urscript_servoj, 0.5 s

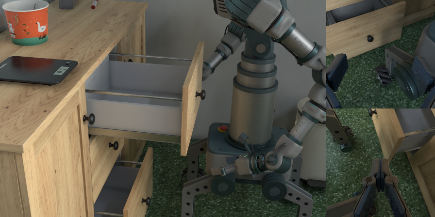R joints 6 38 -48 92 -103 20 -77, 305 -103 373, 29 70 -66, 95 -30 11, 0. L joints -43 -2 17 90 -53 50 -149, 112 234 416, 82 -39 -41, -47 -88 -11, 95. Torso joints 168. Base. Camera 139 1582 1313, 11 -88 -45, -99 -13 1
servoj([0.1110, 0.6648, -0.8369, 1.6005, -1.8015, 0.3515, -1.3495]) # right
rq_move(255) # right
servoj([-0.7511, -0.0314, 0.2881, 1.5623, -0.9201, 0.8771, -2.6041]) # left
rq_move(2) # left
set_torso([0.168])
set_base([0.000, 0.000, 0.0000])

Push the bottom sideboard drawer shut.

servoj([0.1165, 0.6664, -0.8385, 1.6037, -1.8010, 0.3452, -1.3519]) # right
rq_move(254) # right
servoj([-0.7430, -0.0379, 0.2949, 1.5565, -0.9208, 0.8888, -2.6123]) # left
set_torso([0.165])
set_base([0.000, 0.000, 0.0001])
